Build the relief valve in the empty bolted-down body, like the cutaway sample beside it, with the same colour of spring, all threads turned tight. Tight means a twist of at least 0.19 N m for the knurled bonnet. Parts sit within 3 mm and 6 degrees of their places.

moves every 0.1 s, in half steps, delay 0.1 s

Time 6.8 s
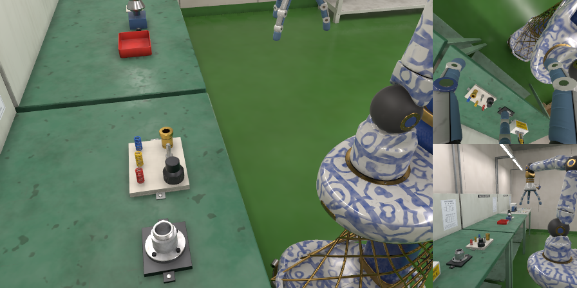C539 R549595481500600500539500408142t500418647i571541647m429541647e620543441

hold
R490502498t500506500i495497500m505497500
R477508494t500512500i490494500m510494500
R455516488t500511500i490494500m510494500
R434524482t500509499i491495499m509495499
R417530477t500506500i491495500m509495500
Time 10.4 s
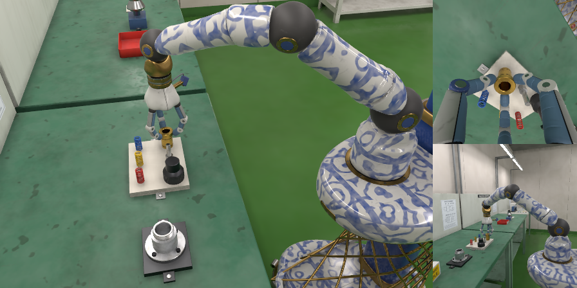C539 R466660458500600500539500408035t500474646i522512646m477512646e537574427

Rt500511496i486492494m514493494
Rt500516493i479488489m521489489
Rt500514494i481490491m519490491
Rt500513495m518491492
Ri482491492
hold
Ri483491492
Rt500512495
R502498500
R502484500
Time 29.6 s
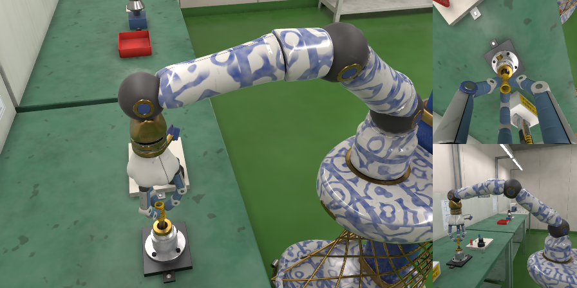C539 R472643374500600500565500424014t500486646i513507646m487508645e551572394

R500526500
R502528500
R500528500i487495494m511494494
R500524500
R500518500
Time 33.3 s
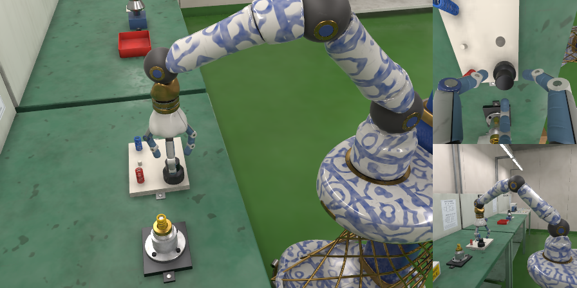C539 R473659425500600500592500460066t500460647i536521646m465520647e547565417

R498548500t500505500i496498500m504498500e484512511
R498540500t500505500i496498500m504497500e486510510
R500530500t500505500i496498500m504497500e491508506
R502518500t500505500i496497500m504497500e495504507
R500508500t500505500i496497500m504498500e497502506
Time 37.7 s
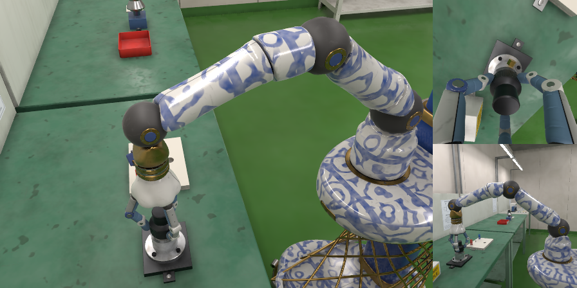C539 R472657374500600500599500512047t500470646i527516646m472516646e546572402

R502508500
hold
hold
R502504500500544500500t500522491i474484487m527482486
R502504500500588500500t500520492i477485489m524483488
R502504498500606500500t500519493i479487490m523484489e509504473
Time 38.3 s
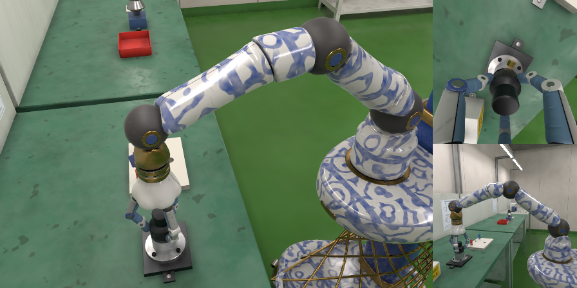C539 R472657374500600499600500500047t500470646i527516646m472516646e546572401

R502504498500608498500t500518493i480488491m521485490
R502504498500608498500t500517494i480488492m520485491
R500504500500610500500i481489492m519486491
R500504500500612500500m519486492
R500504498500610498500t500516495i482490493
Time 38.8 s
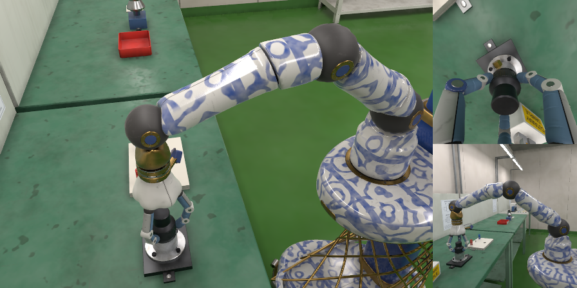C539 R473657374499600500548500412048t500469646i527516646m472515646e549573395

R500504498500608498500m518487492e507514473
R500502498500610500500
R500502500500610500500i483490493
R500504500500610500500
R500502500500610500500
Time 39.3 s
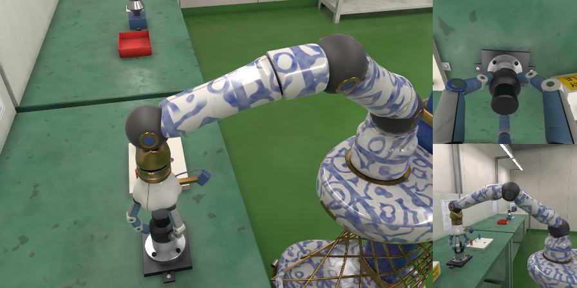C539 R473657374500600500453500412048t500468646i527516646m472515646e550576389

R500502500500610500500e506514477
R500502500498610500500
R500502500500608500500
R500502500500608500500
R500502500500610500500e506516477
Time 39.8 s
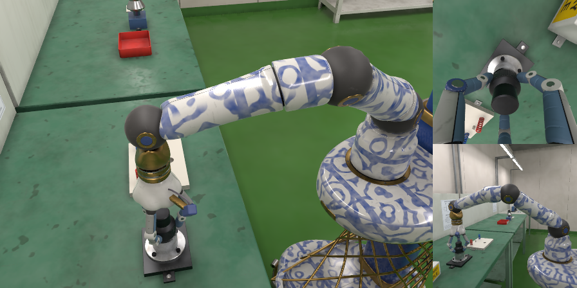C539 R473657374500600500402500480048t500468646i528516646m472515646e551578385

R500502500500610502500
R500502500500610502500
R500502500500610500500
R500502500500610500500
R500502500500610500500e506520479
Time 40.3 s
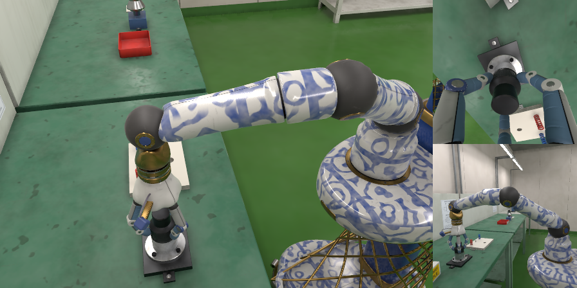C539 R473657374500600500437500578048t500468646i528515646m472515646e552583380

R500502500500610500500
R500502500500610500500
R500502500500610500500
R500502500502610500500e505522483
R502502498502610500500
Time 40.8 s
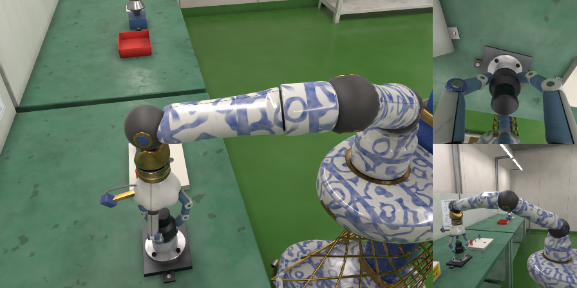C539 R472657374500600500531500595048t500468646i528515646m472515646e553587376

R502502498500608500500
R500500500500608500500m517487493
R500500500500608500500e500522486
R500500498500602500500
R502500498500564500500
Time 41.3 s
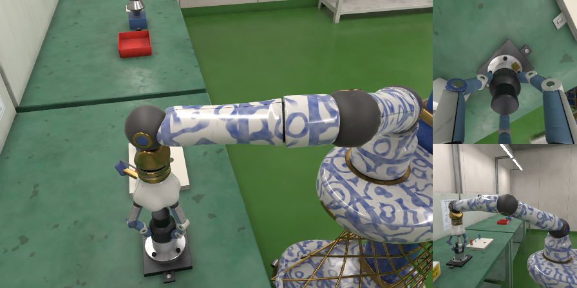C539 R472657374500600500596500526048t500468646i528516646m472515646e554592372

R500500498500524500500
hold
hold
R500502500t500512496i487492496m513490495
R500504498500496498500t500504499i495497499m504496499
R500504498500494498500t500499500i501500500m499500500
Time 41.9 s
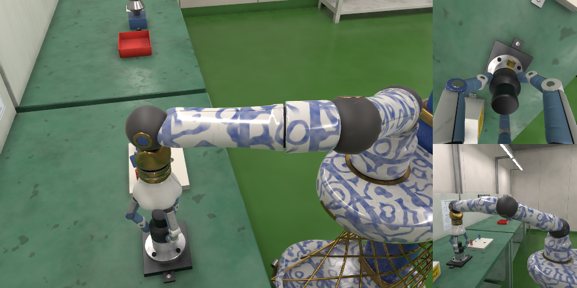C539 R473657374499600500600501507048t500468646i528515646m472515646e554592372

R500504498500488500500t500499500i501501500m499501500
R500504498500452500500t500499500i501501500m499501500
R500502500500414500500t500498500i501501500m498501500
R500500502500396500500t500494500i505502500m495503500e499486508
R500498500500392500500t500492500i508504500m493505500
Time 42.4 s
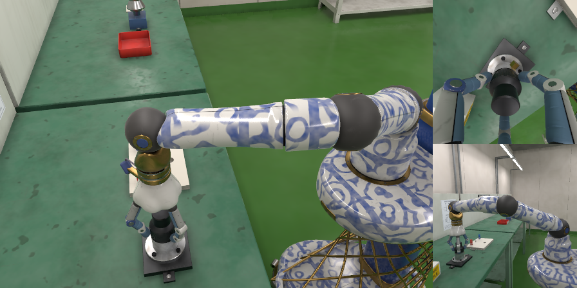C539 R473658374500600500587500549054t500465647i530518646m469516646e553590373

R500498500500392500500i506503500
R500498500500390500500i503502500
R500500502500390500500e500486512
R500500500500392500500
R500500500500392500500
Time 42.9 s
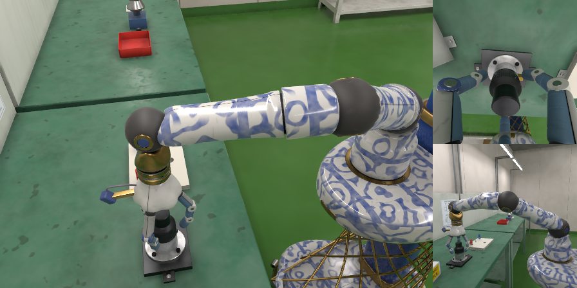C539 R473658374500600500517500599069t500458647i537521646m463521646e553586376

R500498500500392500500
R500498502500394500500e498486514
R500500500500392500500
R500500500500392500500
R500498502500394500500
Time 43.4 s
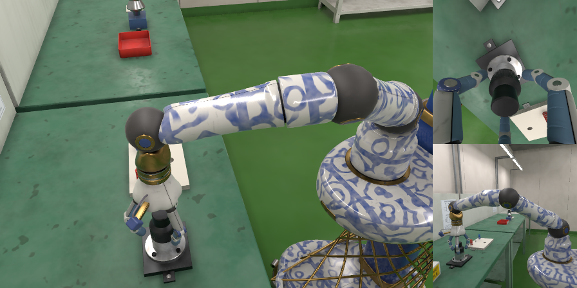C539 R473658373500600500420500560069t500458647i537521646m463521646e552581381

R502500500500392498500e495488515
R500500500500392500500
R500500500500392500500
R500498500500392500500
R500500500500390500500e493492517
